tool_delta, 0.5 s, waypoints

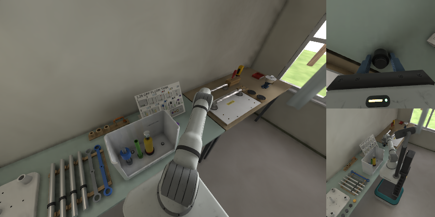R 339 829 785, 0 100 0, -92 0 39, 50. Base. Head -32 45. Camera 848, 0 71 71, 100 0 0

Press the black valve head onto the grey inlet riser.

R500500495500500500480 B500500500 E501500
